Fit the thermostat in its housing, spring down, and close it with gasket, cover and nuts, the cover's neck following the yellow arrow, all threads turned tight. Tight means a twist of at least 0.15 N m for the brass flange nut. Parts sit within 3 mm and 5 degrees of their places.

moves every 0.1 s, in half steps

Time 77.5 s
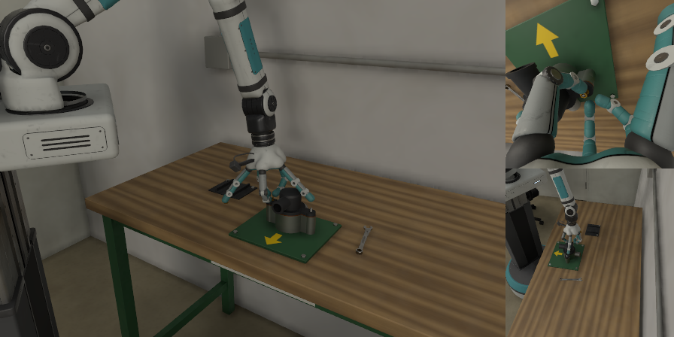C522 R510623496512599492526505596019t500481633i613464629m510514633r490514632l387463629e468468476

R477502486
R489500475
R497500469t500499501
R509498471l504500503
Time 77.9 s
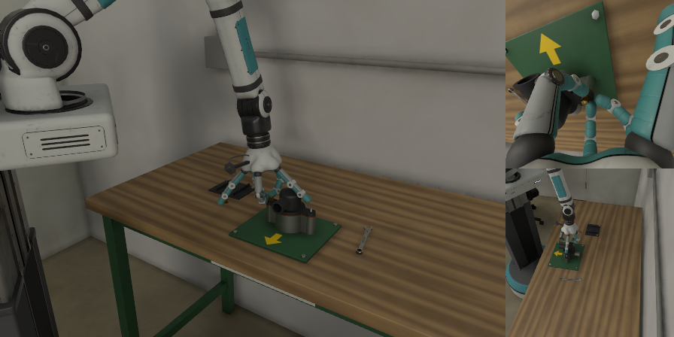C522 R509623493512599492526504596019t500484632i613464629m510514633r491516633l386463628e468467474

R516496474
R523496482r498496500l500500499
R526496491r496493499l498499498
R523498504r498494498l498499498
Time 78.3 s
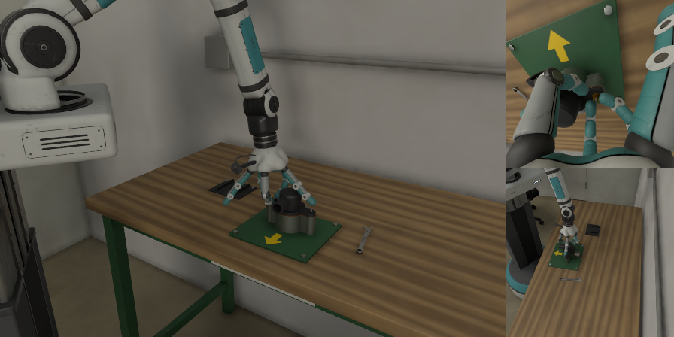C522 R512622490512599492526505596023t500483633i613464629m516515633r491516633l391464633e470467472

R521500515m494498499r499497499
R516502521m493498499r500499500l496499496
R502502523m494499499r500501500l496499496
R488500521m498500500
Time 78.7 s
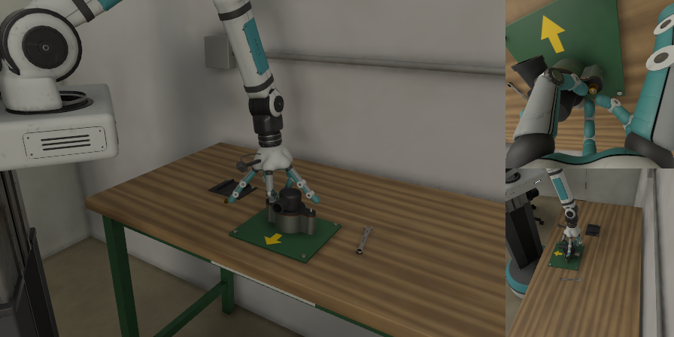C522 R515622495511599492527505596018t500482633i613464629m509514632r490514632l391464633e470469474

R479500516m500501500r500501500l497499498
R471502507
R464504499l496499496
R460506492t500505498l497499498
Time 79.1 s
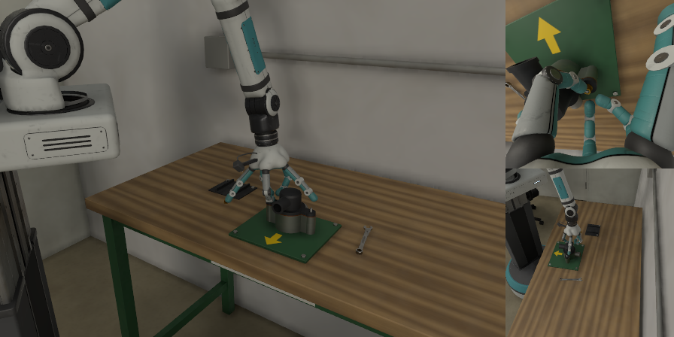C522 R512623495511599492526505596020t500480633i613464629m510514633r490514632l388463630e469468475

R460504485t500505498
R487498478
R500498472t500499500
R512500471l504500503
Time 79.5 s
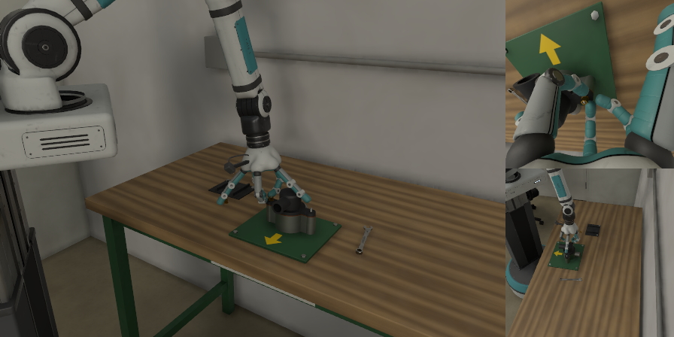C522 R509622492512599492526504597019t500483632i613464629m510514633r492517633l387463629e468467475

R519498474
R523496482r496495500l499500499
R526496491r493492500
R524498502r496492499
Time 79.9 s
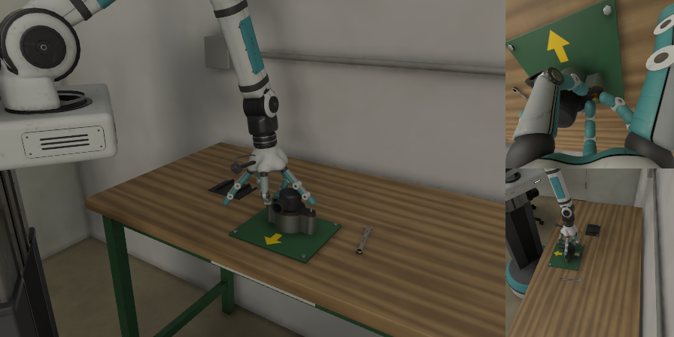C522 R512622491512599492526505596023t500482632i613464629m517515634r490516633l390464632e470467472

R521500512m494498498r499497499
R504502514m489500498r501500499
R485502508m490500498r501501500
R479500503m497500499
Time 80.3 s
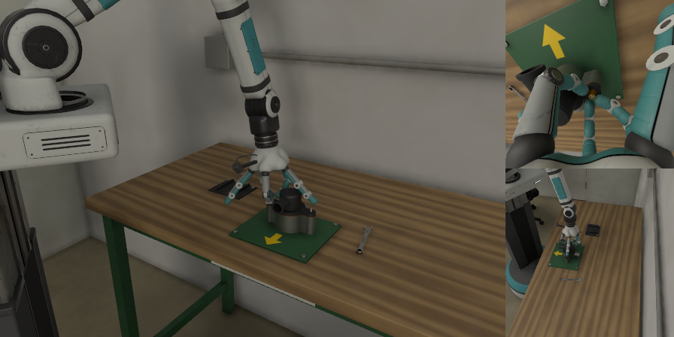C522 R513622493511599492527505596018t500482632i613464629m508514632r490513632l389464631e470468474

Rm500500501
Rm502500501r500501500
hold
hold
R500488497502500501500t500497500m503503500r498503500
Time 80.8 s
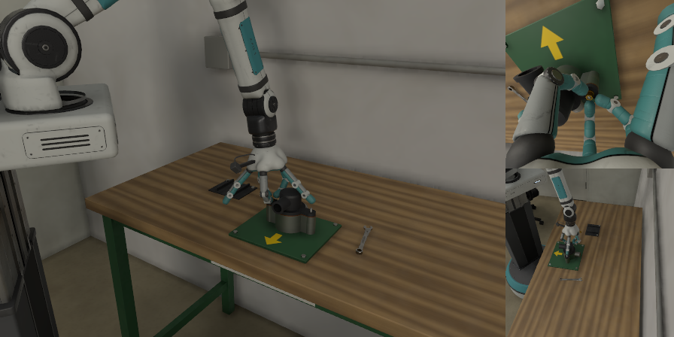C522 R512622493512599492526505596019t500482632i613464629m510514632r490514632l389464631e469468474

R497476500502498504500t500493500m505506500r496506500
R489466507502488504500t500490500m506509500r494508500
R477464518503476503500t500492500m505508500r495507500
R458470535503460503500m503505500
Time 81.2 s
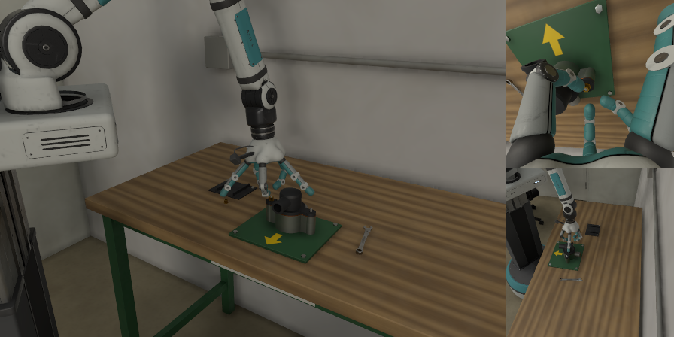C522 R510616496510599495518504598037t500473632i613464629m515521632r485521632l389464631e466463473

R442480551502446504500
R434490560501432506500
R430496562501424506500
R430498562502422504500
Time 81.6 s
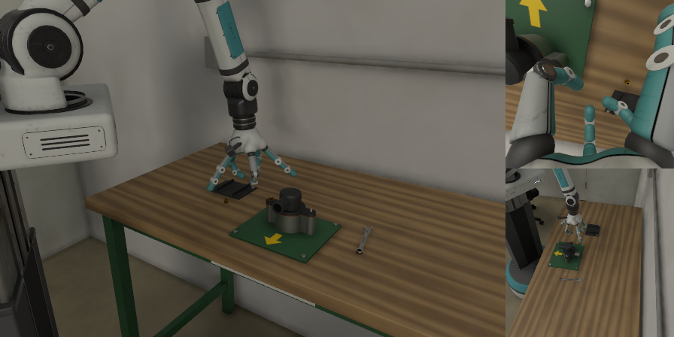C522 R498614506508600499477503597041t500471632i613464629m517523632r483523632l389464631e458460478

R433502559500422503500
R437520554499424504500
R443540549499430504500
R462554533499444504500
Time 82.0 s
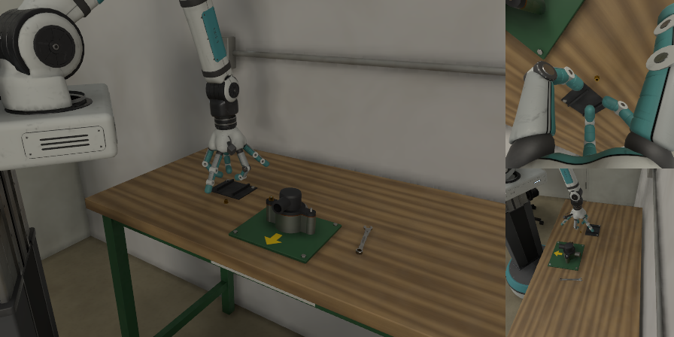C522 R483618521505600502424502565041t500471632i613464629m517523632r483523632l389464631e453463487

R482558516499458504500
R493552502499476504500
R497540497499490504500
R500528497497498503500
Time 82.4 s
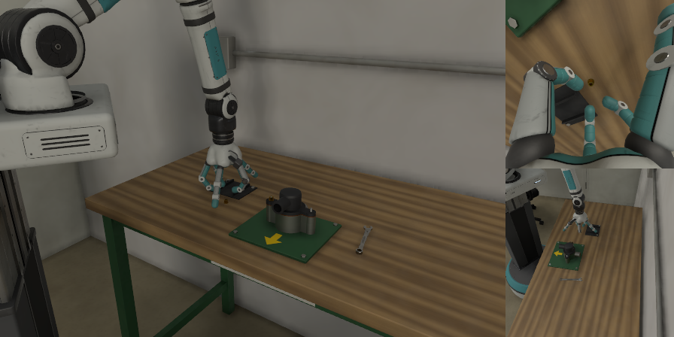C522 R480630523501600501412500548041t500471632i613464629m517523632r483523632l389464631e456472493

R500518497
R498508499
hold
hold
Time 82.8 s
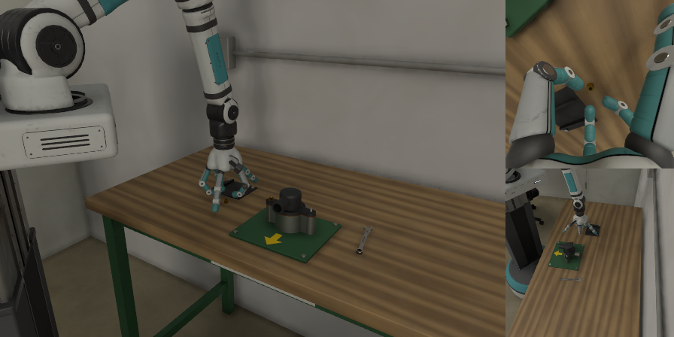C522 R480633523501600500412500548041t500471632i613464629m517523632r483523632l389464631e457475494

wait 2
R498500499t500504500m498497500r502498500l499499498
R497504497499500502500t500506500m497496500r503496500
R496508499
R497508497t500504500m497496500r503496500
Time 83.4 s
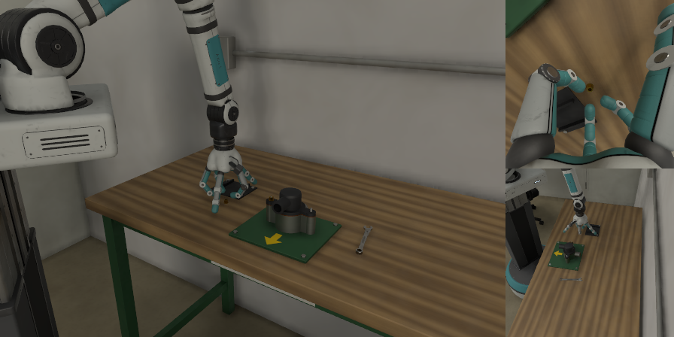C522 R480634523500600499412500548033t500476632i613464629m515520632r485520632l391464633e457476494

R498508499t500504500m497496500r503496500
R500508497t500500499i500500501m500499500r500499500
R500508497t500502498i497501503m498498498r501498498l498500499
R500508497t500499500i500500501m501500500r499500500l496499496
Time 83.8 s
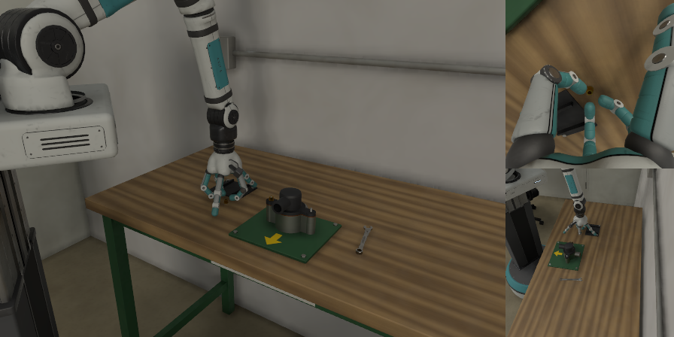C522 R480636523500600499412500548027t500479631i613464629m513518632r487518632l391464633e458478495

R498508499t500501500i499500501m499498499r501498499l497499497
R497508497t500502499i494502505m498498499r502498499l501501501
R498508499i494502505m498498499r502498499l506502505
R500508497i494502505
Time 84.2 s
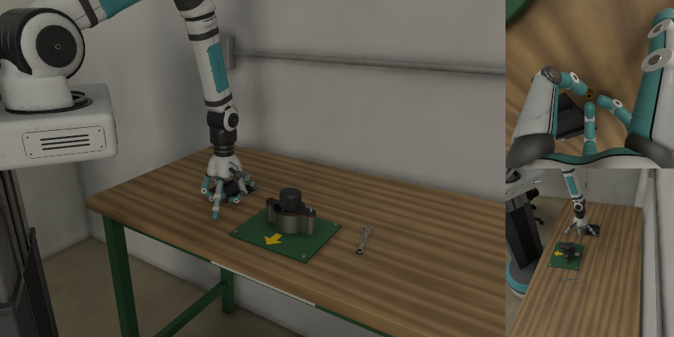C522 R480638523500600499412500548023t500480631i609465632m511516631r488516631l390464631e458480496

R500506497t500499502i505498496m501500502r500501502l496499497
R498506496t500499502m501500501r500501501l496499497
R497506497t500501500i500500499m499499500r501499500l502501501
R498506499t500500501i502499498m500501501r500500501l499500499
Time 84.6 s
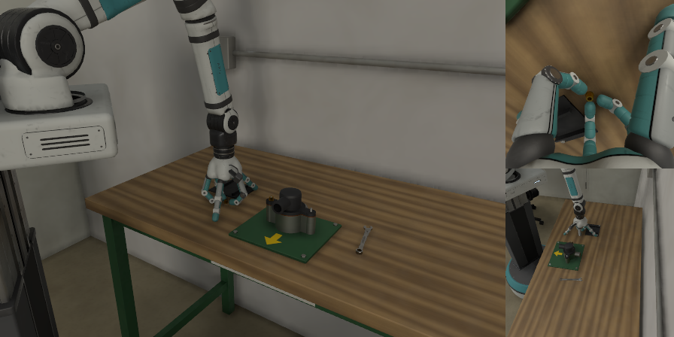C522 R480639523500600500412500548023t500480632i611464631m512515632r489516632l388464630e458481496

R500498497500500500500m500501501r499500501l499500499
hold
Rl497499498
hold
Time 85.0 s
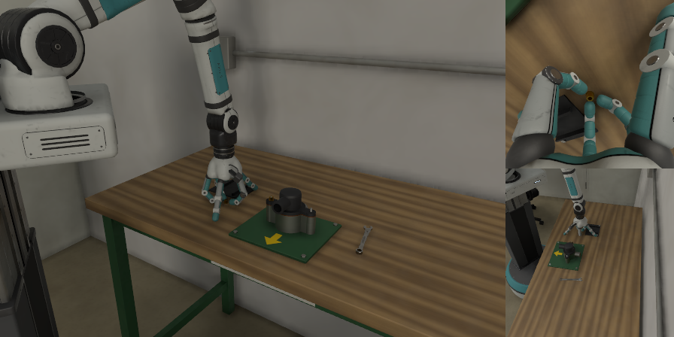C522 R480639523500600500412500548023t500480632i613463629m511516632r489516632l388464630e458480496

Rl497499497
Rl499500499
Rt500503500m499498500r501498500
Rt500505500m497496500r503496500
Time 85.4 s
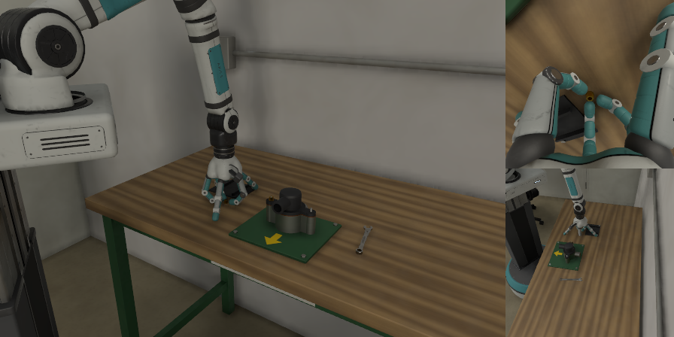C522 R480639523500600500412500548022t500481632i613463629m511516632r489515632l387463628e458480496

Rl501500501
Rt500505500m497496500r503496500
Rt500505500m497496500r503496500
R498500499t500505500m497496500
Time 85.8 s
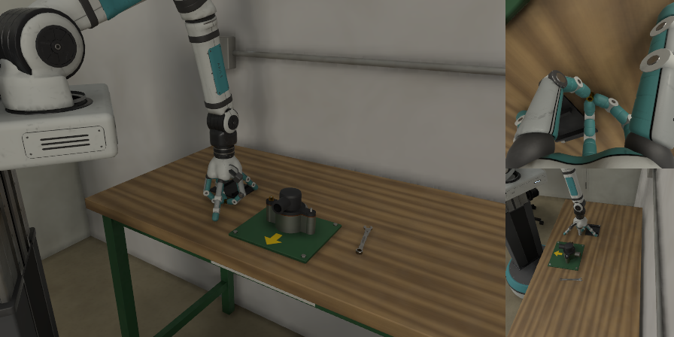C522 R480639523500600500412500548009t500488632i613463629m507510632r492510632l387463629e458480496

Rt500502500m497496500r503496500
Rt500501499m499499499r501499499
R498500499t500503497i497501503m498498497r502498497l504501503
R500500497i494502506l506502505
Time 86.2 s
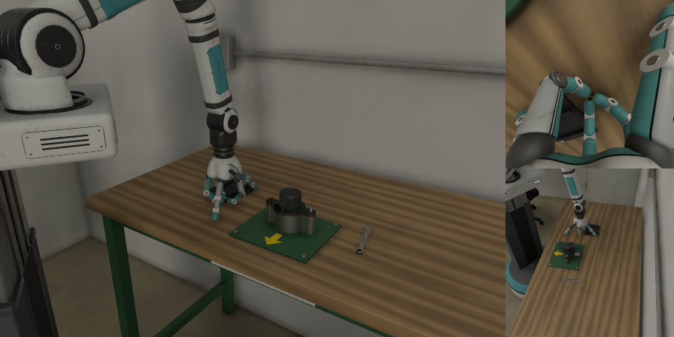C522 R480639523500600500412500548008t500488633i612463630m507510633r492510632l389463630e458480496

Ri493503507l506502505
Ri493502506r502498498l506502505
hold
Ri495502504l506502505
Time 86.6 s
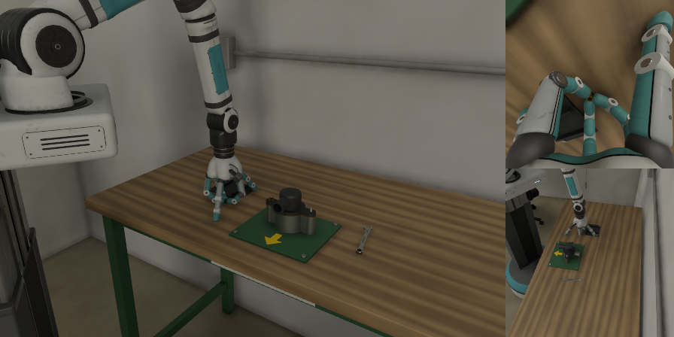C522 R480639523500600500412500548009t500488632i607465635m507510632r492510632l391464632e458480496

hold
R498496499l506503505
R498490499
R497482497502500501500
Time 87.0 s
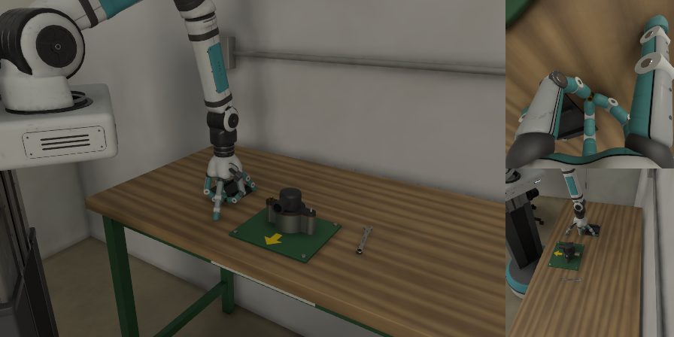C522 R480638523500600500412500548009t500488632i603467637m507510632r492510632l395465635e458479496

R497468497502502501500i497501502l506503505
R498454499500508500500l506502504
R500438497500516500500i498501502l506502504
R500422497500524500500i497501502l505502503
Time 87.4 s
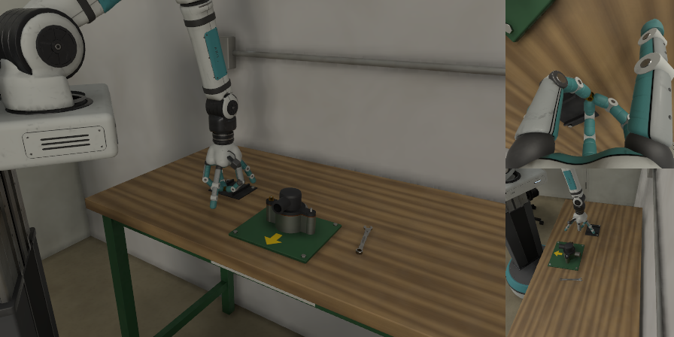C522 R480629523500600500415500553009t500488632i601467639m507510632r492510632l401468640e456472493

R504406495500536500500l505502503
R516404484499546502500i499500500
R542418462499556502500i499500500l503501502
R567442441500562500500i498500501
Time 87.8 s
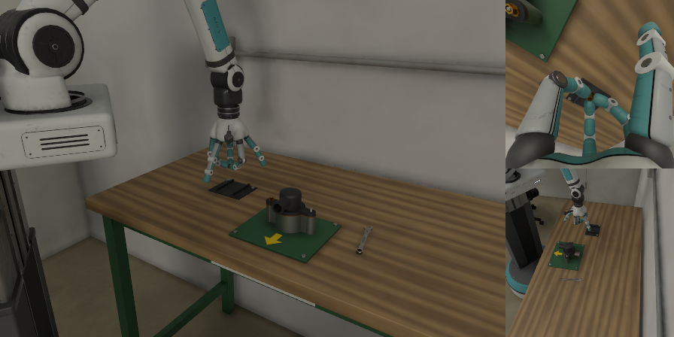C522 R486609518500600500442500582009t500488632i598468641m507510632r492510632l406470643e452458482

R583472429500568500500i496501502
R590492424500570500500
R592500421500570500500
R592498421500568500500i498501501
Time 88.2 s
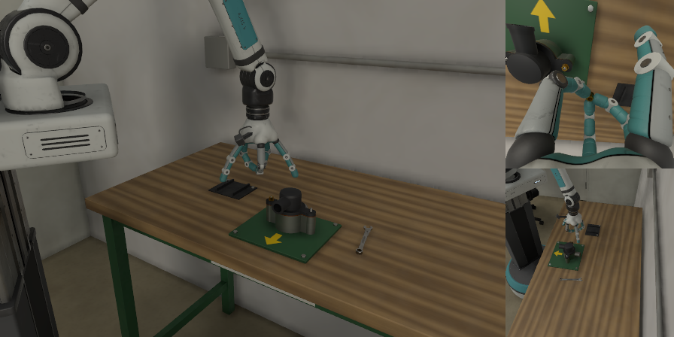C522 R503607504499600500485499599009t500488632i595469642m507510632r492510632l406470643e460457472

R591498422498566499500
R591498422498564499500
R591500422498558499500
R584506427498548499500
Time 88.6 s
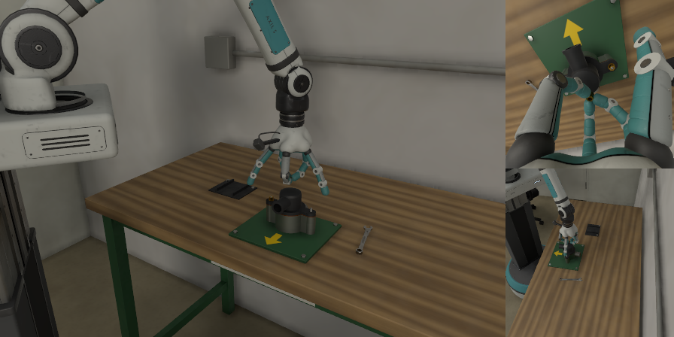C522 R526607486499600500536500593009t500488632i594470643m507510632r492510632l406470643e470461462

R570516438498536499500
R551528454500522500500
R530540470500510500500
R514544483
